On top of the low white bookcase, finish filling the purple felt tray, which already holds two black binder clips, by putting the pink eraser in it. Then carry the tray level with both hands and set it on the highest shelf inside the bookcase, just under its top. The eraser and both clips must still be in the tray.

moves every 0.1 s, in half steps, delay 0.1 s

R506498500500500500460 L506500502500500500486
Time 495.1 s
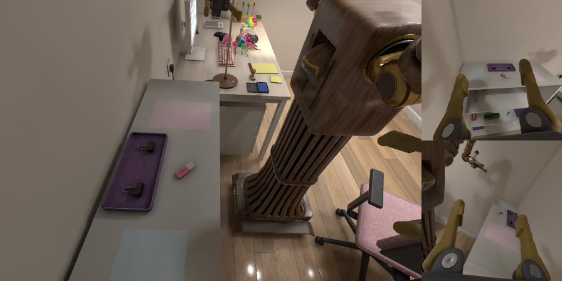C549 R517557434515507401402486484100e577520513 L562556279402507517514467593100e598490304

R500502492502502499460 L490504499496504499500
R494508478506502500460 L467510499493508496500
R484516452513504499460 L435520501488514490500
R474524430517506499460 L408528503483520487500e424516533
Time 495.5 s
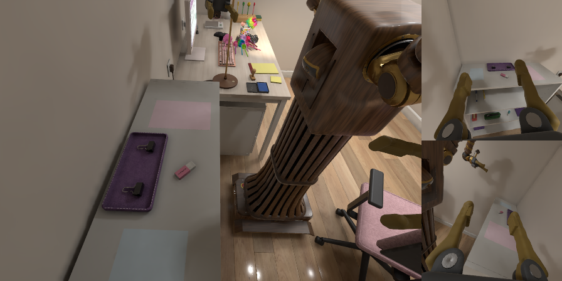C549 R516558432515509401402487484059e577520512 L558557279402509520517469594086e597490304

R467530416522508496474 L390536515481524486500e412522540
R465534409524510496500 L386538528479524486500e410524547
R467534410524510496500 L391540546479524486500e415524557
R467534410523510498500 L401542564479524486500e420522565
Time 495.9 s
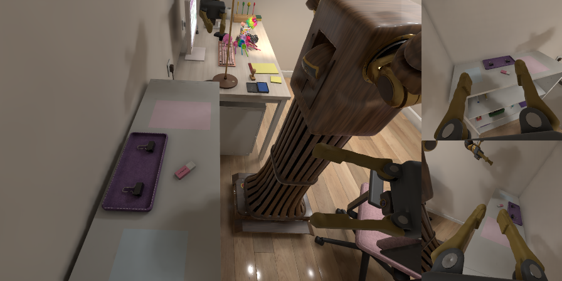C549 R509564416511522403401491487024e570517502 L538564283408520532528478593086e586493309

R467534412524510496500 L409544578480524484500e421524575
R465534409526510497500 L419546587480524484500e423526582
R465534409526512497500 L426548593478526483500e428530588
R465534411526512497500 L432552595476528483500e431536591
